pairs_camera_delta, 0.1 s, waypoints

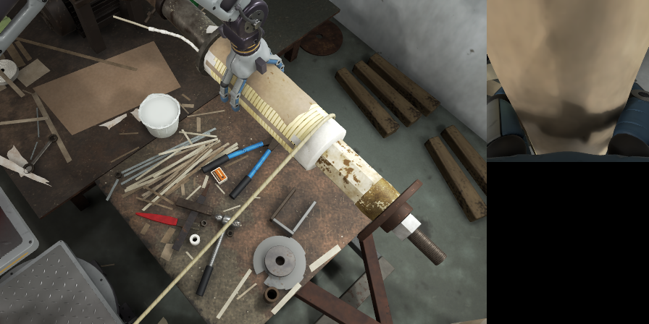R 21 -185 990, 10 36 93, 75 -64 17, 125, tips 19 -70 146, 18 72 144, -18 71 145, -18 -67 146. Camera 1321, 5 -42 -90

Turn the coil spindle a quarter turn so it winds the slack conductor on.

position x=+2 y=-1 z=+1 rotation rx=-0.8 ry=-0.8 rz=-0.2 grip=+1 thumb thumb_x=-1 thumb_y=-15 thumb_z=-5 index index_x=+0 index_y=+11 index_z=-1 middle middle_x=+0 middle_y=+11 middle_z=-1 ring ring_x=+0 ring_y=-18 ring_z=-4
